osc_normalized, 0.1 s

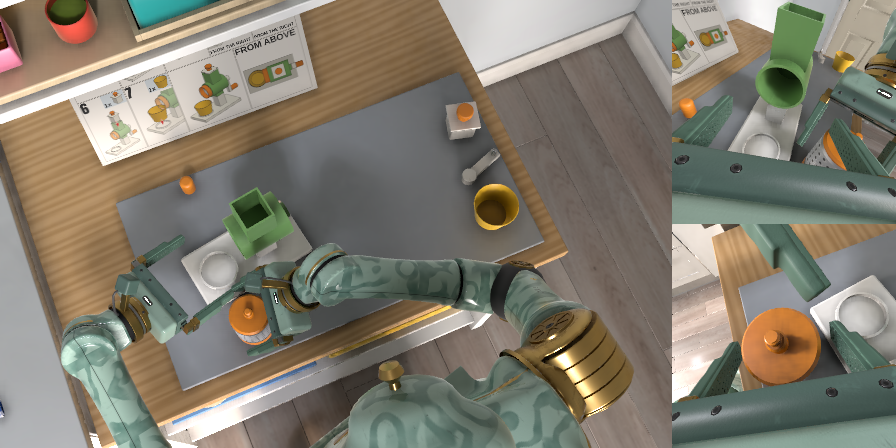R 392 18 942, 26 62 -74, 93 -38 0, 98. L 485 33 1011, 8 -94 -34, -100 -9 1, 110. Base. Camera 109 57 2292, 23 -18 -96, -61 -79 0

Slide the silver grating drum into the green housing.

[0.003, 0.001, -0.003, 0.000, 0.000, 0.000, -0.06, 0.000, 0.000, 0.000, 0.000, 0.000, 0.000, -1.00, 0.000, 0.000, 0.000]
